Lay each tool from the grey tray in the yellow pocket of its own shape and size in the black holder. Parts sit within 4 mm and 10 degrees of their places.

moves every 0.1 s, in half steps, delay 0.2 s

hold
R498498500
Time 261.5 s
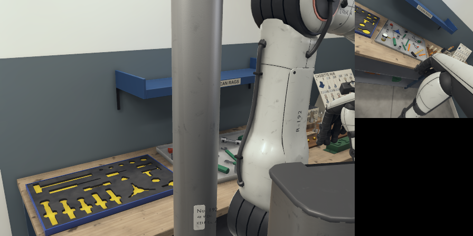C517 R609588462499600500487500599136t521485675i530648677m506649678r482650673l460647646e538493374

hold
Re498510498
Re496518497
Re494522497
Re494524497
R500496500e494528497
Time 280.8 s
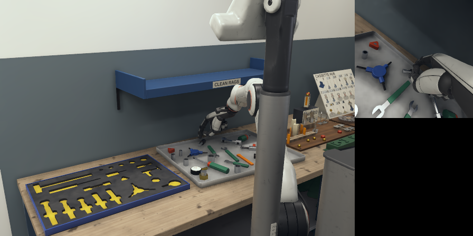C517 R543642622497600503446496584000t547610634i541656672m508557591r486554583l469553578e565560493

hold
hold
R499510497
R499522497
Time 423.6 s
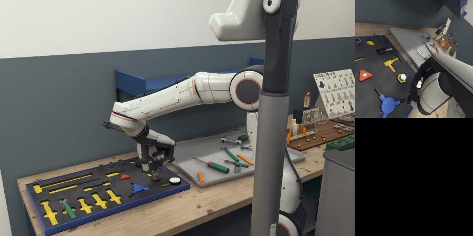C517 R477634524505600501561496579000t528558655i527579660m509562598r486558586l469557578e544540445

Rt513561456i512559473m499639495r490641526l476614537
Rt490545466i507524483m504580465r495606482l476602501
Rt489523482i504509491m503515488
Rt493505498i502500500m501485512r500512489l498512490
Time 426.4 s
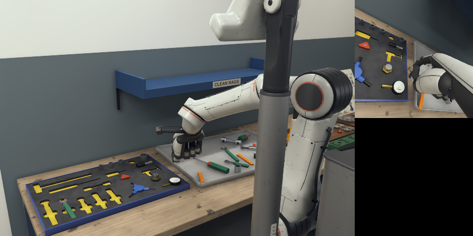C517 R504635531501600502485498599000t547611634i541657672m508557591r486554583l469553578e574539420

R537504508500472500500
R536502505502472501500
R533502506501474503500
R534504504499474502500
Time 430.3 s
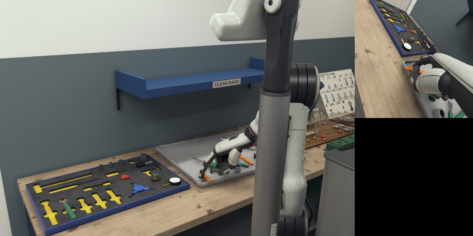C517 R543647535494600502408494539000t547611634i541656672m508557591r486554583l469553578e564537435

R516498504
hold
hold
R498500499
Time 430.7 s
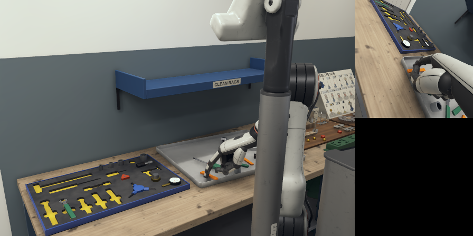C517 R548647536494600502408494539000t547611634i541656672m508557591r486554583l469553578e564537438

hold
hold
R500480500
R501460498
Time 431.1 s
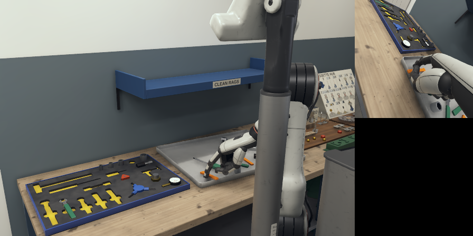C517 R547647536495600502408495539000t547611634i541656672m508557591r486554583l469553578e564537438

R502456492500496500500
R505464487497492501500
R507470477495482502500
R509474464493474501500
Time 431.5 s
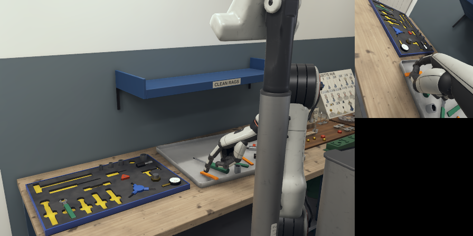C517 R548639535495600502407494537000t547611634i541656673m508557591r486554583l469553578e564537434

R511478456491470500500
R511478456490468502500
R511480456490468502500
R509484460489472499500
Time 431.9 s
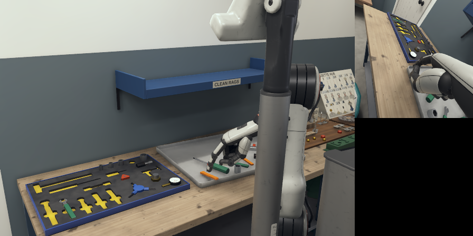C517 R550634527494600497402495519000t547611634i541656673m508557591r486554583l469553578e563537434

R507496470492478498500
R504508479494486499500
R501512489494492499500
R500508496
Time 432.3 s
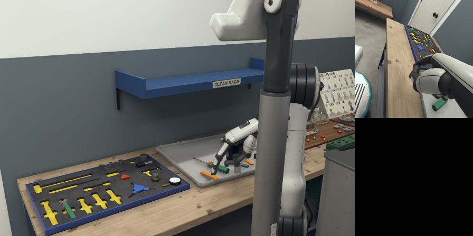C517 R552631519495600492400495501000t547611634i541656673m508557591r486554583l469553578e564537434

hold
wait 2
Rt500498503i499500500
Rt498479521i494498502m500501502r500500501
Rt491441542i489496503m501502507r500500502l501500501
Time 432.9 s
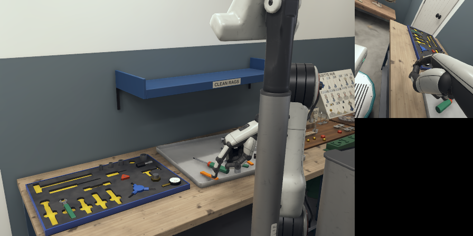C517 R552633518496599490400496499000t547611634i541656673m508557591r486554583l469553578e564537436

Rt485409539i486493503m501502510r500501505l501501503
Rt481403517i488493502m501501508r500503508l501501504
Rt484443502i492497501m500503507
Rt490470495m500503505r500502504l501500502
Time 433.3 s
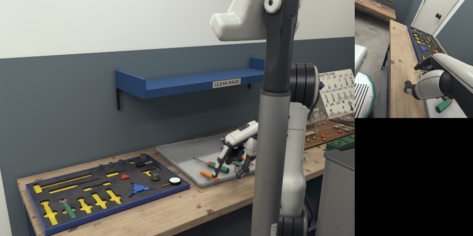C517 R552633518496599490400496499032t538552677i529652675m508559598r486554586l469553579e564537436

Rt495487496i499500500r500501502l501501502
hold
Rr500500501l500501502
Rt500498500
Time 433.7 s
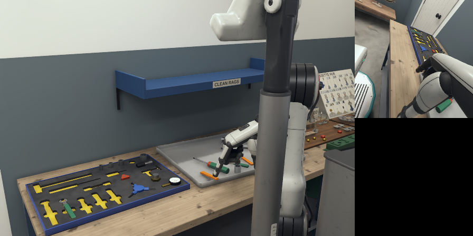C517 R552633518496599490400496499095t522489676i521649676m509562605r486557593l470554583e564537436

hold
hold
R500496500t500504501i500492502
R499492502t500509502i500486502
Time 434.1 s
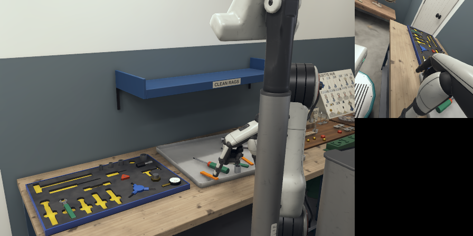C517 R552633518496599490400496499100t521483675i521648676m509562606r486557594l470555585e564537436

R496488503500498500500t500514501i500484501
R495488506499496502500t500512501i500488500
R490494511497494501500i500489500
R486498513498492499500i500488500
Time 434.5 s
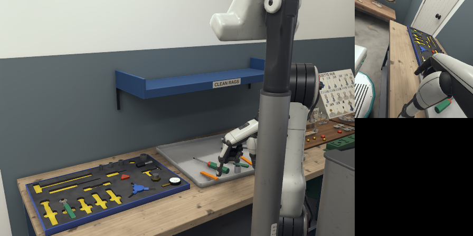C517 R551631519496599490400496498084t521492676i521633678m509562606r486557594l470555585e564537436

R485504517498492499500t500502498i500488500
R484506519498492499500t500508499i500488495
R481510519497490501500t500510500i500488487
R479510523497488501500t500512500i502488480
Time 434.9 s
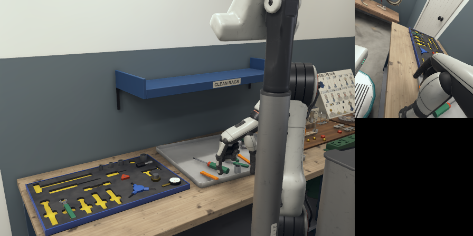C517 R549631521497599488400496493069t521500677i522620678m509562606r486557594l470555585e565537441

R479512523498488499500t500512500i502490485
R479512523500488500500t500510497i502490493
R477512522499490502500t500509492i501490499
R479512523497490501500t501511485i501494500
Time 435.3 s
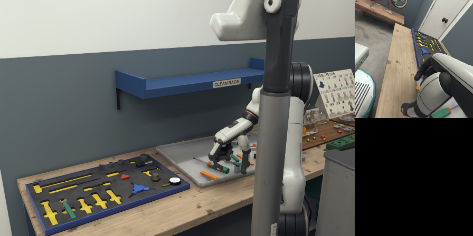C517 R544633526499599485401496484044t521516677i523600658m509562606r486557594l470555585e565538449

R479512523498488499500t501511481i500496499
R479512523498488499500t501510487
R478510520498490499500t501509494i500498500
R478510520500490500500t501507499
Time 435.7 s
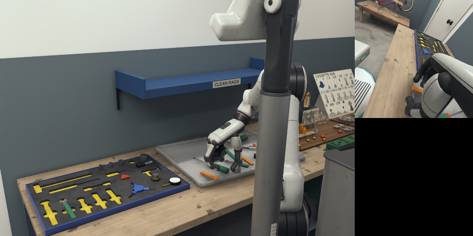C517 R540636531500599483403496476024t523531661i525592657m509562605r486557594l470555585e565540458

R478512520500488500500t501505499
R480512521498488499500t501503500
R480512521498490499500t501503500
R483510520498492499500t500500499i500497499l501500500
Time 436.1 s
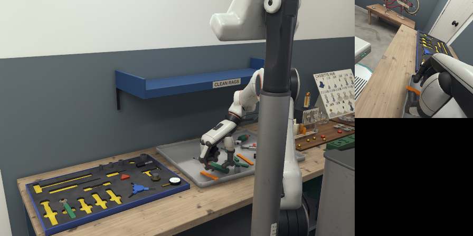C517 R535639536502598482405496467014t524541655i525590657m509562605r486557594l470555585e564543466

R485512515500492500500t500504498i501493497m500500496r500501497l501501497
R487512511500494500500t500500499i500499499m500500501r500501500l501500500
R492512507500496500500t500501501i500502501m500500502r500500501l500500501
R495512506499496502500
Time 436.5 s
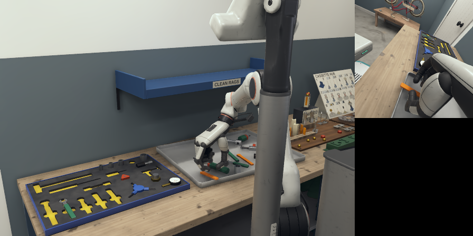C517 R531642541505598481408497461010t524543654i525588656m509562604r486557593l470556584e562546474

R496510503t500500501
R497508501500498500500
R500506500
R500504500
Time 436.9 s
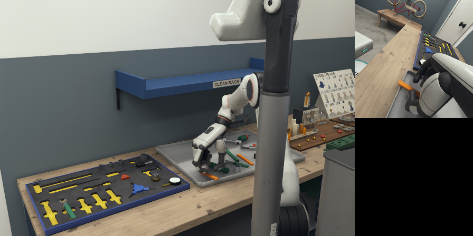C517 R529645542505598480409496458010t524544655i525590657m509561606r486557594l470555585e561548477

hold
R501500498
R501500498
R501500498
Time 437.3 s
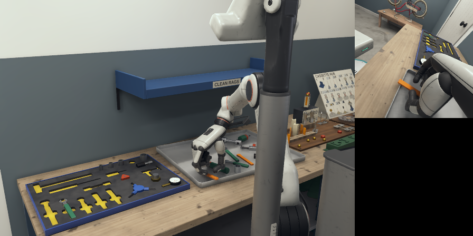C517 R529646542505598480410496458010t524544655i525590657m509561606r486557594l470555585e561548478

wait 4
R502498496
hold
hold
hold
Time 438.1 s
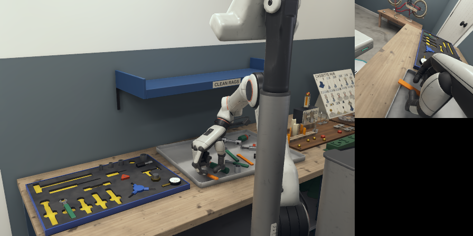C517 R529646542505598480409496458010t524544655i525590657m509561606r486557594l470555585e561548478

R501506498
R501514498
R501516498
R501510498
R501504498
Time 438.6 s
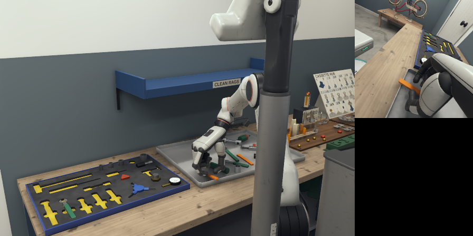C517 R529648542505598480409496458010t524544655i525590657m509561606r486557594l470555585e561549478

hold
hold
Rt500503500i500497500
Rt500505500i500495500
Ri500495500
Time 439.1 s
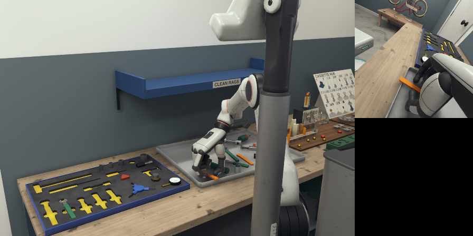C517 R529649542505598480409496458010t524544655i525590657m509561606r486557594l470555585e561549479

Rt500503500i501494500
Rt500502500i501494500
Rt500499500i500499499
Rt500501499i500498498m500500499r500500499l500500499
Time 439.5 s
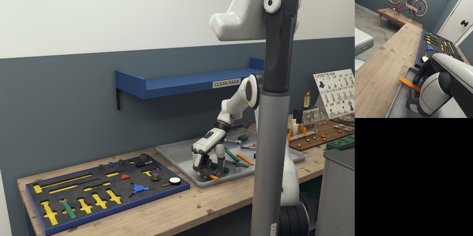C517 R529649542505598480409496458003t524549655i525584657m509561606r486557594l470556585e561549479

Rt501504497i501495497m500500496r500500496l501500496
R501498498t501507497i501493497m500499495
R501492498m500500495r500500496l501501496
R501484498t501507497i501493497m500500495r500500496l501501496
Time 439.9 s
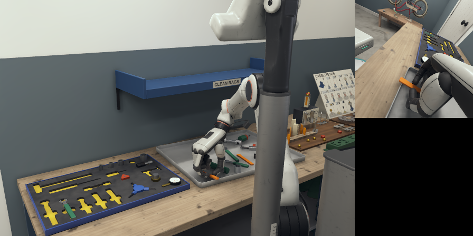C517 R529649542505598480409496458002t524548655i526582656m509562605r486557593l470556584e561549479

R501480498m500500496r500500496
R501482498m500500496r500501496l500501497
R501488498m500500496r499501496l500501497
Rm500500496r499501496l500501497
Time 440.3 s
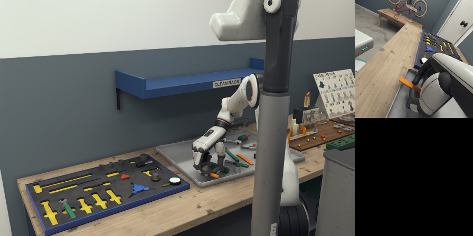C517 R529647542505598480409496458001t525549654i526581656m509561597r486557587l470557578e561548478

R501496498m500500496r499501496l500501497
hold
Rm500502498r500502498l500501498
hold
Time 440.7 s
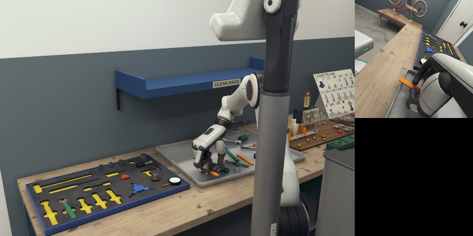C517 R529645542505598480409496458001t525549654i526581656m509561592r486558582l469558574e561548477

R496496498m500502498r500502499
R486486493502500501500
R472474485
R448472475504498502500
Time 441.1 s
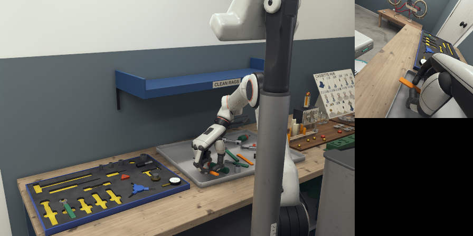C517 R529645542505598480409496458002t525549654i526581656m509564589r486560580l469559572e561548477

R427478467505496503500
R415486460507496504500
R408488457506498505500
R408492457506498505500
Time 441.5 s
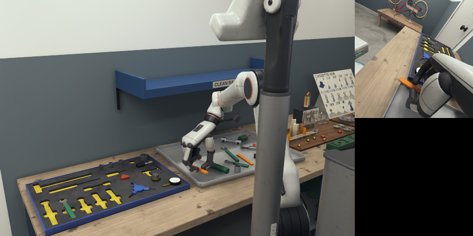C517 R516640537505598483410497456002t525549654i526581656m509564589r486560580l469559572e558545472

R408494459506496505500
R407496459506496505500
R407498459506498505500
R407498459508498506500
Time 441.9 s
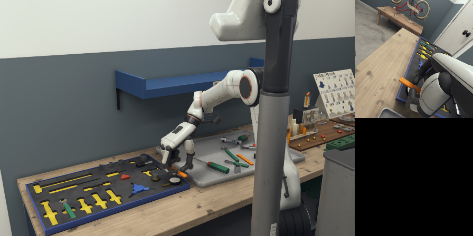C517 R498639529503599487412497454002t525549654i526581656m509564589r486560580l469559572e554543465

R407500459507496508500
R409504458505496507500
R410506460506498505500
R408506459506498505500
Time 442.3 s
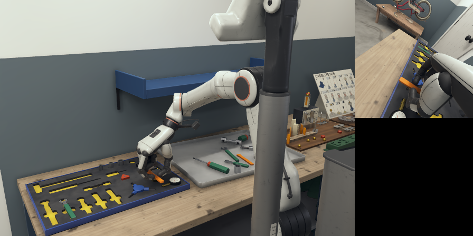C517 R477639520501600492413497451002t525549654i526581656m509564589r486560580l469559572e549542461

R407508459505496507500
R412514461505496507500
R421518466505498507500
R438522472
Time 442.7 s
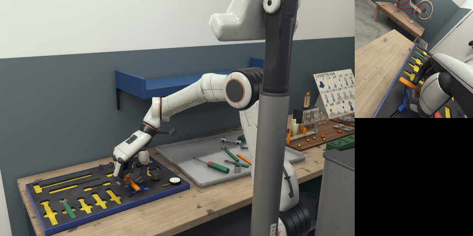C517 R454641511499600496415497448002t525549654i526581656m509564589r486560580l469559572e543543460

R460524482502500505500
R481518493
R495510497
R500504500501500503500
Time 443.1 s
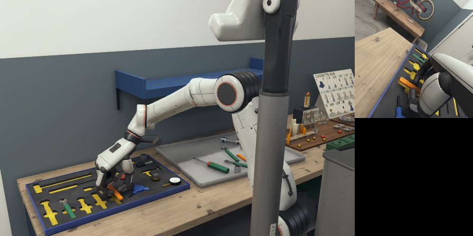C517 R443646506498600498415497447002t525549654i526581656m509564589r486560580l469559572e537545461

hold
R503498499501500503500
hold
hold
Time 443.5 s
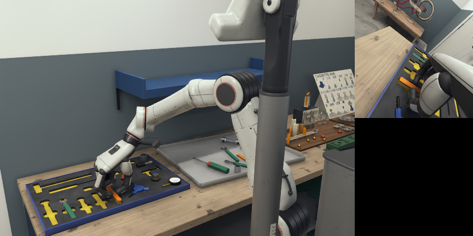C517 R442647505496600498415496447002t525549654i526581656m509564589r486560580l469559572e537545461

hold
hold
R504498500
hold
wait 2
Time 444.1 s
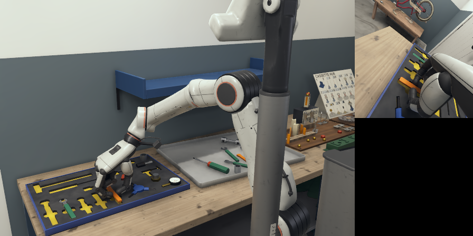C517 R442647505496600498415495447002t525549654i526581656m509564589r486560580l469559572e537545461

R504498500501500498500
R506500501499500497500
R504504500
R503506499
R503504499
